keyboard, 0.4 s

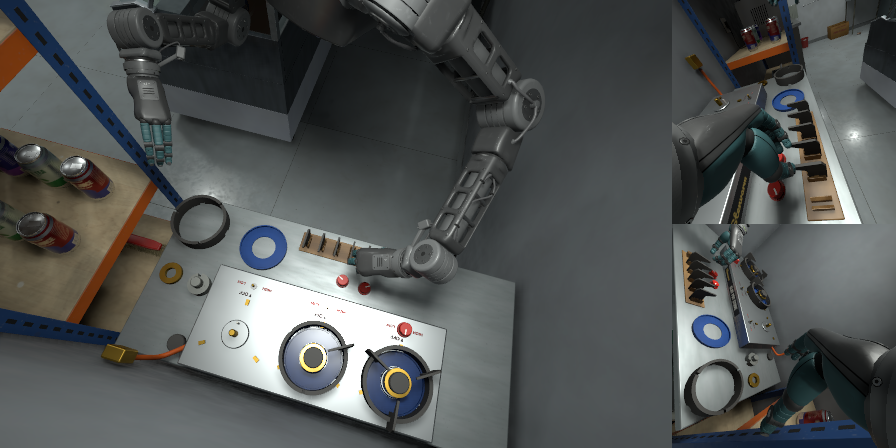R -371 624 474, -28 91 -30, 44 -15 -88, 96, tips 15 -12 123, 21 106 124, 4 106 125, -13 107 122. L 114 807 267, -1 97 26, 100 1 1, 22, tips 15 -28 124, 23 -65 126, 6 -66 125, -10 -41 66. Base. Camera 917, 4 91 41, 100 -4 0

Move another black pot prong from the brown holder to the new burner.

L> d8 f12 w26 i2 e13
